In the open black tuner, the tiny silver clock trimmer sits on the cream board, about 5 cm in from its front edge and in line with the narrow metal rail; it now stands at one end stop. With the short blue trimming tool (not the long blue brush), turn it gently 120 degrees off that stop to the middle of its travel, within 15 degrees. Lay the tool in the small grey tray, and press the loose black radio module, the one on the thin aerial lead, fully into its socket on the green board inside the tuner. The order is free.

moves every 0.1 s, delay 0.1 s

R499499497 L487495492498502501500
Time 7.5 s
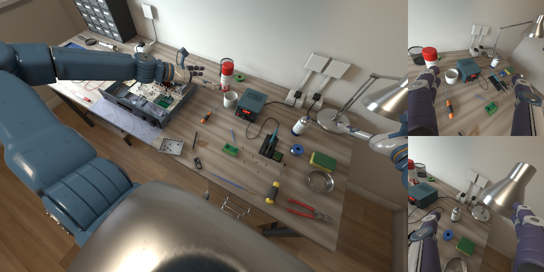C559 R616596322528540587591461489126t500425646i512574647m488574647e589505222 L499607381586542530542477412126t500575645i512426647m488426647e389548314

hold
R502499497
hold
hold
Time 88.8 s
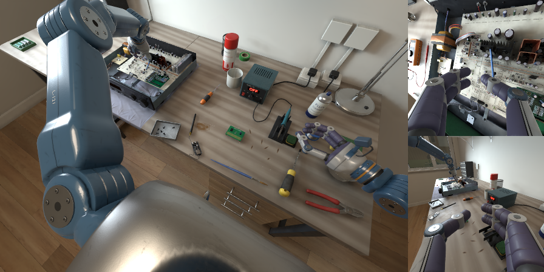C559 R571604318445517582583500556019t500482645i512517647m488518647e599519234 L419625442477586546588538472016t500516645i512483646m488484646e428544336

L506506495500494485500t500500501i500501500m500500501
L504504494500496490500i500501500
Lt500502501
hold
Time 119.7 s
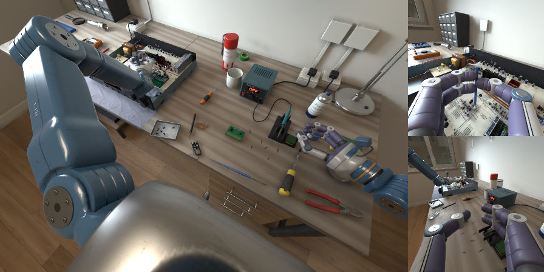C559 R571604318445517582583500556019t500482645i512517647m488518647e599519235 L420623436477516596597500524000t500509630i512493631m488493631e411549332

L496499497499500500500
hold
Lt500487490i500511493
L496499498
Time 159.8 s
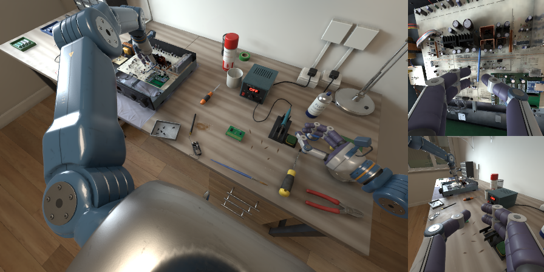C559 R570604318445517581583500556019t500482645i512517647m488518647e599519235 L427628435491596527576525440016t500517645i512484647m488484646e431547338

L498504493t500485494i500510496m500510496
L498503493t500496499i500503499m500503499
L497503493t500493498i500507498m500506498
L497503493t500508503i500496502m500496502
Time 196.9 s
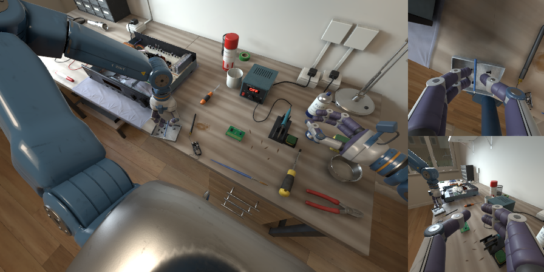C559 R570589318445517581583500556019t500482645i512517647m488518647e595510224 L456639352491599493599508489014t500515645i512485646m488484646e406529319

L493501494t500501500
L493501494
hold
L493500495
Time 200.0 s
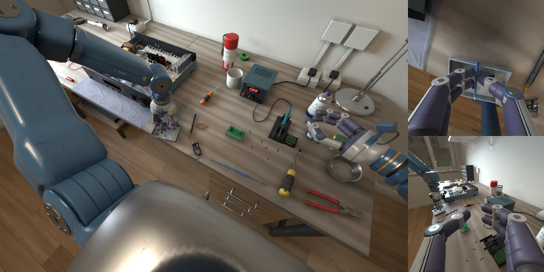C559 R570589318445517581583500556019t500482645i512517647m488518647e595510224 L455644351491599493599508489002t500511646i512492647m488491647e406531321

Lt500497498i500503498m500503498
Lt500493497i500505497m500505497
Lt500492496i500506497m500507497
Lm500506497
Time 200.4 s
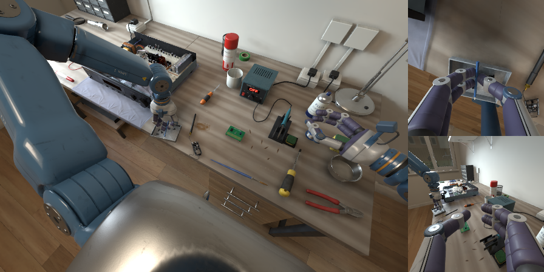C559 R570589318445517581583500556019t500482645i512517647m488518647e595510224 L455644351491599493599508489001t500510645i512492646m488492646e406531321

Lt500492496i500506497
Lt500492497
Lm500506498
hold
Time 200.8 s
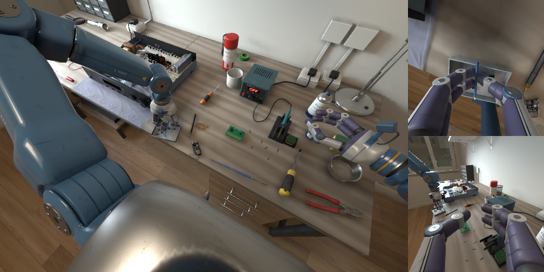C559 R570589318445517581583500556019t500482645i512517647m488518647e595510224 L455644351491599493599508489000t500510645i512493646m488492646e406531321

hold
L495496496t500483491i500514494m500514494
L495493496t500471481i500524487m500524487
L495491496t500463472i500531481m500531481
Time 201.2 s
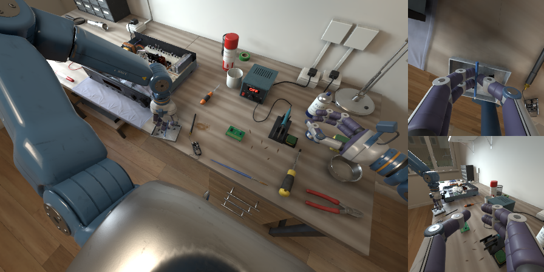C559 R570589318445517581583500556019t500482645i512517647m488518647e595510224 L455643351491599493599508489000t500509645i512493646m488493646e406530321

L495490497t500465473m500531480
L495490498t500476481i500523485m500523485
L495490498t500482486i500516490m500517490
Lm500514492
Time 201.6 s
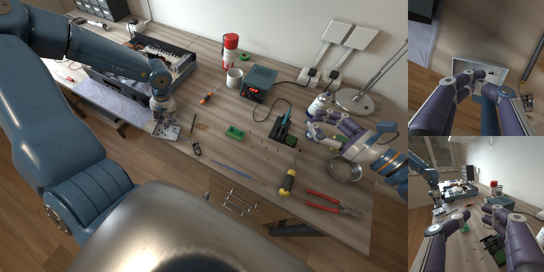C559 R570589318445517581583500556019t500482645i512517647m488518647e595510224 L456640352491599493599508489000t500492635i512508638m488508638e406529319

L495497496t500482486i500516490m500516490
Lt500515510i500488507m500489507
Lt500515510
R499499498500500500500
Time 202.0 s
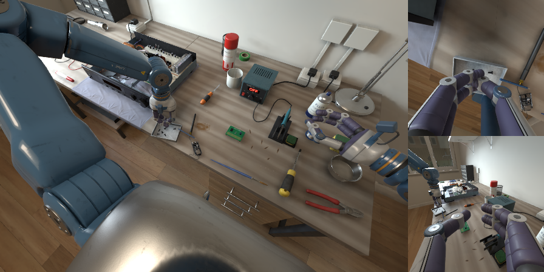C559 R570589318445517581583500556019t500482645i512517647m488518647e595510224 L456639352491599493599508489000t500493638i512504643m488503644e406529319

Li500492504m500492503
Lt500513507i500492504m500492503
hold
Lt500514506i500492503
Li500491503m500492503
Lm500491503
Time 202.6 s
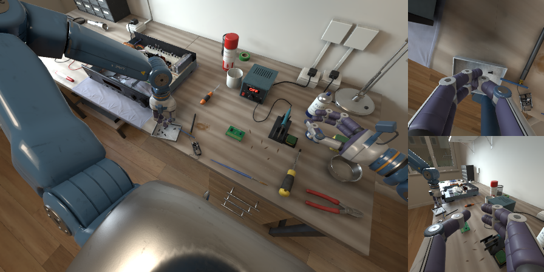C559 R570589318444517581582500557019t500482645i512517647m488518647e594510224 L456639352491599493599508489000t500493638i512503644m488503644e406529319

Lm500491504
Lt500514506i500490504
Lt500515506m500490504
Lm500490504
Li500489505
Lm500489505
Lt500515506i500488505
Lm500488505
Lt500515506
Lt500515506i500487506
Lm500487506
hold
Lt500514506i500487506
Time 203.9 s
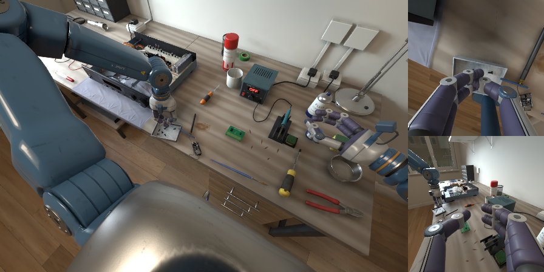C559 R570589318444517581582500557019t500482645i512517647m488518647e594510224 L456639352491599493599508489000t500496637i512506643m488506643e406529319

Lt500514505
hold
Lt500514505m500486506
Lt500513505m500486506
Li500486506m500486506
Lt500512504i500486506m500487506
hold
Lt500513505m500486507
Lt500511505i500487506m500487506
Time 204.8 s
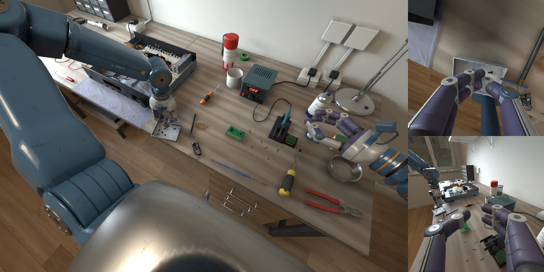C559 R570589318444517581582500557019t500482645i512517647m488518647e594510224 L456639352491599493599508489000t500498635i512508642m488507642e406529319

hold
Lt500545511i500486506m500486506
Lt500573507m500487506
Li500486506
Lt500539499i500496501m500495501
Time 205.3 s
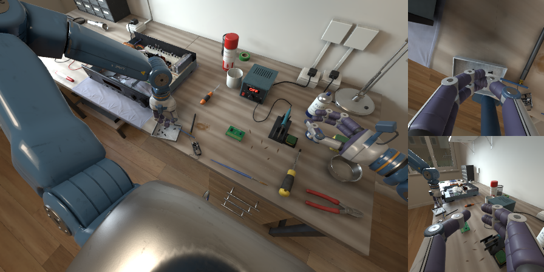C559 R570589318444517581582500557019t500482645i512517647m488518647e594510224 L456639352491599493599508489027t500543648i512499646m488500646e406529319

Lt500486499i500515491m500514491
Lt500458498i500526482m500526482
Lt500457495i500524482m500525482
Lt500512498i500485508m500485508
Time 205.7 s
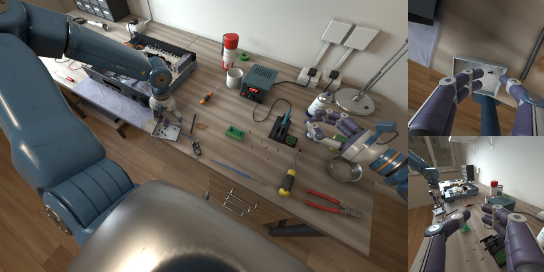C559 R570589318444517581582500557019t500482645i512517647m488518647e594510224 L456639352491599493599508489017t500544646i512510639m488510639e406529319

Lt500517500
Lt500504501
Lt500506500m500491504
Lt500514500
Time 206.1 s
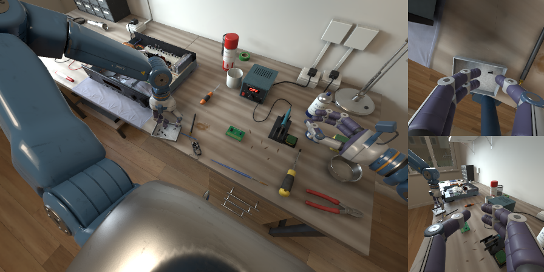C559 R570589318444517581582500557019t500482645i512517647m488518647e594510224 L456639352491599493599508489027t500543645i512498646m488498646e406529319

hold
Lt500506499
Lt500495500i500501500
Lt500491501
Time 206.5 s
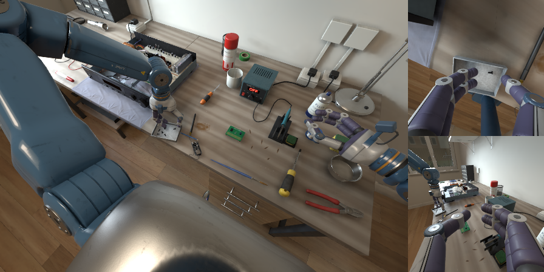C559 R570589318444517581582500557019t500482645i512517647m488518647e594510224 L456639352491599493599508489042t500555645i512495647m488496647e406529319

Lt500491501
Lt500493500
Lt500495500
Lt500495500
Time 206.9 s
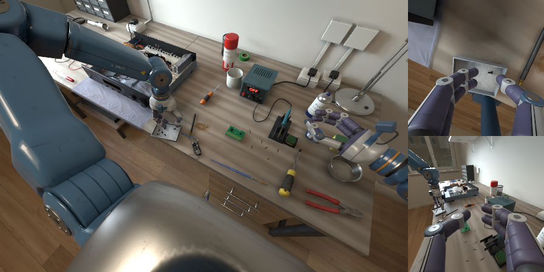C559 R570589318444517581582500557019t500482645i512517647m488518647e594510224 L456639352491599493599508489032t500545646i512496647m488496647e406529319

Lt500495500
Lt500495500
Lt500495500
Lt500495500
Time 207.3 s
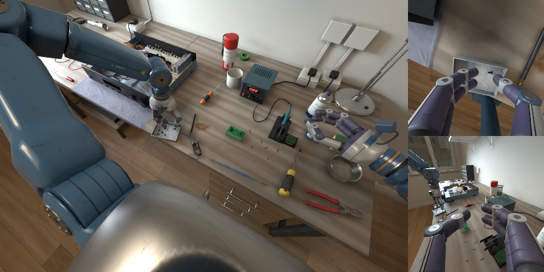C559 R570589318444517581582500557019t500482645i512517647m488518647e594510224 L456639352491599493599508489026t500539646i512496647m488496647e406529319

Lt500495500
Lt500495500
Lt500495500
Lt500495500
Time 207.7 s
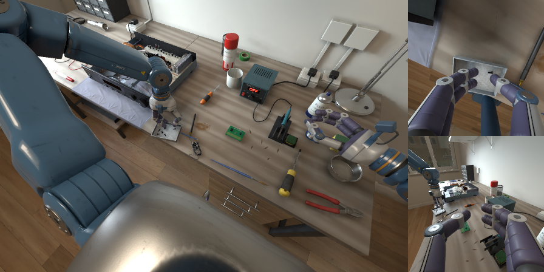C559 R570589318444517581582500557019t500482645i512517647m488518647e594510224 L456639352491599493599508489020t500534646i512496647m488496647e406529319

Lt500495500
Lt500494500
Lt500494500
Lt500494500
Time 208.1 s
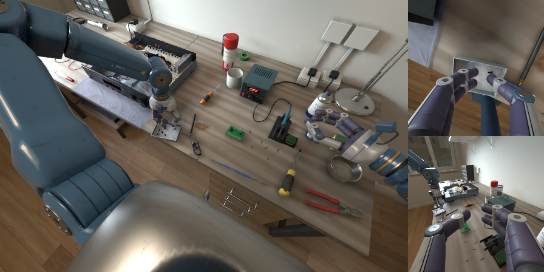C559 R570589318444517581582500557019t500482645i512517647m488518647e594510224 L456639352491599493599508489014t500527646i512496647m488496647e406529319

Lt500494500
Lt500494500
Lt500494500
Lt500495500i500494500m500495500
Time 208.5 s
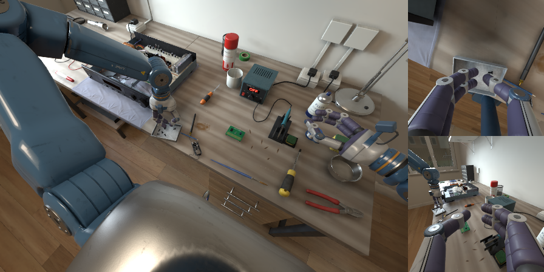C559 R570589318444517581582500557019t500482645i512517647m488518647e594510224 L456639352491599493599508489007t500520646i512496647m488496647e406529319

L495495495t500498500i500489500m500490500
L497492495t500499500
L498488494
L499486493m500497500
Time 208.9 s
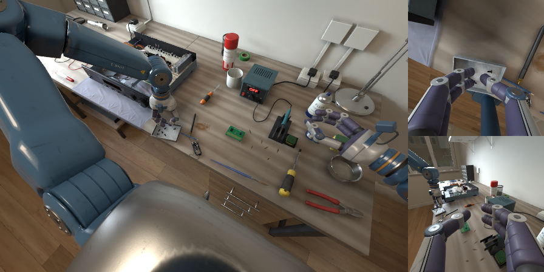C559 R570589318444517581582500557019t500482645i512517647m488518647e595510224 L456637352491599493599508489010t500516646i512488646m488488647e406528318

L498489494
L496494495
hold
hold
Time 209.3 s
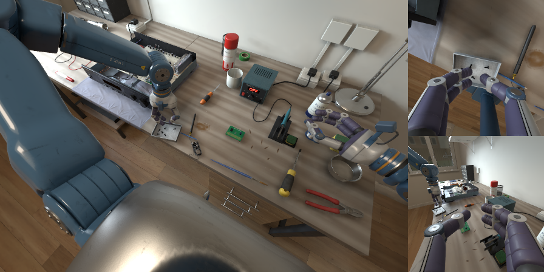C559 R570589318444517581582500557019t500482645i512517647m488518647e594510224 L457634351491599494599508489013t500516646i512486647m488486647e406525317

hold
Lt500505502i500495502m500495502
Lt500521505i500479505m500479505
Lt500539505i500458504m500459504
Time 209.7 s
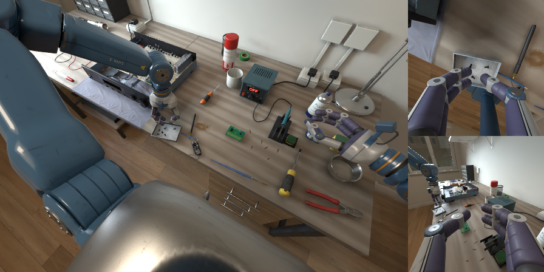C559 R570589318444517581582500557019t500482645i512517647m488518647e594510224 L457634351491599493599508489019t500519647i512483648m488483648e406525317

Lt500547499i500454499m500453499
Lt500539495i500461495m500460495
Lt500523494
hold
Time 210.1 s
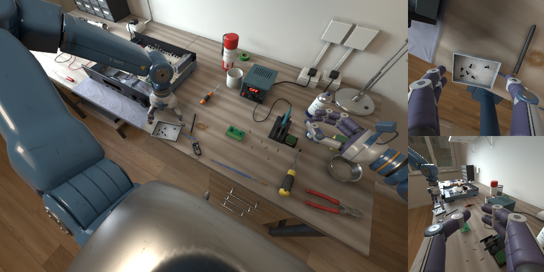C559 R570589318444517581582500557019t500482645i512517647m488518647e594510224 L457634351491599493599508489120t500569648i512433649m488432649e406525317

hold
L496499495500497500500t500500499i500501499m500501499
L498500494500493500500t500488500i500511500m500512500
L500501493501489500500t500488500
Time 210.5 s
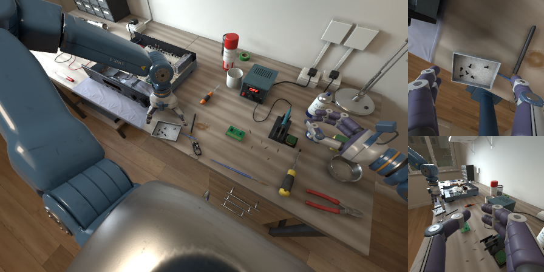C559 R570589318444517581582500557019t500482645i512517647m488518647e595510224 L458634351491599493599508492126t500573646i512429647m488428647e407525317

L502501493501485500500t500489499i500510499m500510499
L503501493501484499500t500493499i500510499m500509499
L504501492501483499500t500494500i500510500m500510500
L504501492501483499500t500495500i500512500m500511500
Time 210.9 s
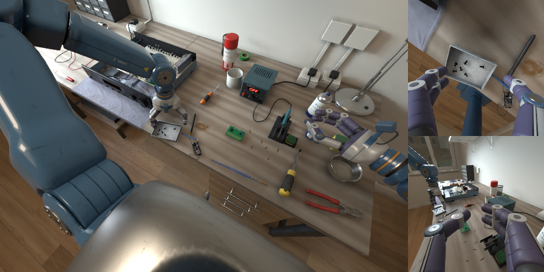C559 R570589318444517581582500557019t500482645i512517647m488518647e594510224 L461635349493600494599508513098t500559645i512444647m488443647e410523317

L504501492502483499500t500494500i500512499m500512500
L503501492502484499500t500493500i500511495m500511496
L503501492501484500500t500492500i500512488m500512490
L503502493501483500500t500492499i500513486m500513485
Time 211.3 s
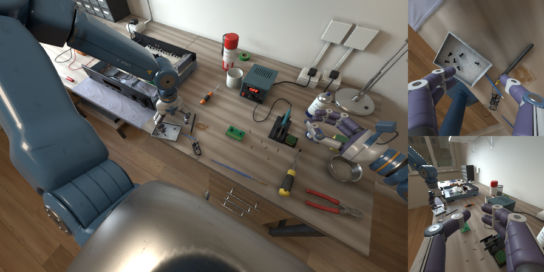C559 R570589318444517581582500557019t500482645i512517647m488518647e594510224 L465636347496600495593506537076t500551645i512458644m488458645e414520318

L504502493501483499500t500491495i500511489m500511488
L504501492501484499500t500491492i500510495m500510493
L504501492501484499500t500490489i500509498m500510498
L504502493502484499500t500489488i500508499m500511499
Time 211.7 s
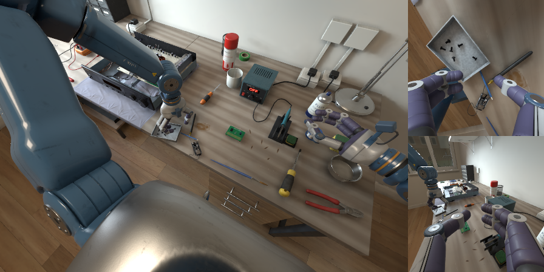C559 R570589318444517581582500557019t500482645i512517647m488518647e594510224 L468637345497600496582504558050t500540639i512473631m488472631e420517318

L504502493502483499500t500490492m500505500
L504502493501483499500t500493496i500505500m500505500
L503502493501484499500t500494499i500504500
L502501493501487500500t500495500
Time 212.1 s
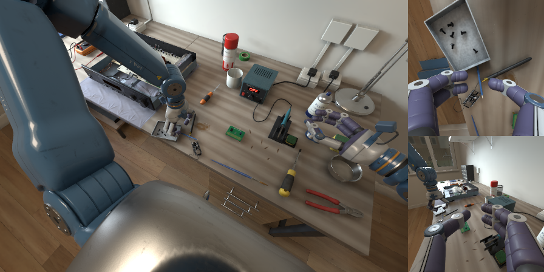C559 R570589318444517581582500557019t500482645i512517647m488518647e594510224 L473638343499600498563502578029t500527629i512481630m488481631e428514318

L501501494501489500500i500499500m500500499
L499501495501492500500t500496499i500501499m500502499
L497500496501495499500t500495500i500501500m500501500
L496500497t500499500m500501500
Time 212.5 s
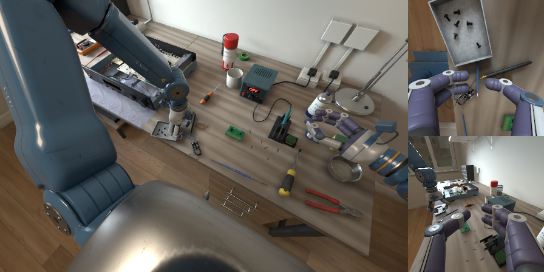C559 R570589318444517581582500557019t500482645i512517647m488518647e594510224 L474638342499600500554501584024t500523629i512482630m488482630e432512318

L495500497500499500500t500497499i500503499m500502499
Lt500499500i500501500m500501500
Lt500497499i500501499
Lt500499501i500499501m500498501
